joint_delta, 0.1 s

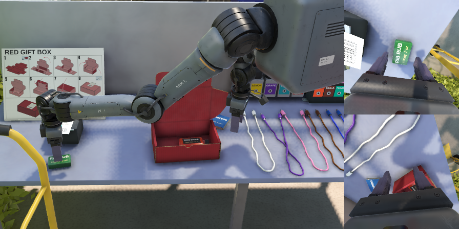R joints 76 -7 -114 107 -73 -19 161, 226 61 122, 0 0 -100, -69 72 0, 61. L joints 24 29 44 47 -20 -84 46, 418 690 60, 0 0 -100, -98 22 0, 70. Torso joints 562. Base. Camera -789 843 997, 74 -37 -56, -44 -90 2

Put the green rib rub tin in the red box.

L509512482446516541495500 B500500500
